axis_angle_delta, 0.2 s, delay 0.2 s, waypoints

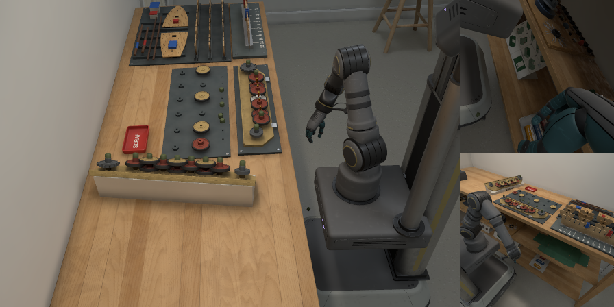R 145 -291 556, -12 -9 -99, 83 54 -15, 15, tips 13 20 104, 13 59 105, 5 37 62. Base. Camera 427 983 1673, 2 -73 -68, -100 0 -4

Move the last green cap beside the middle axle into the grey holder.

position: 0.0 2.0 -10.0; rotation: 0.29 -0.29 0.91 13.8; gripper: 1.5; thumb: 0.0 -0.1 0.0; index: 0.0 0.0 0.0; middle: 0.0 0.0 0.0
base: 0.0 0.0 0.0
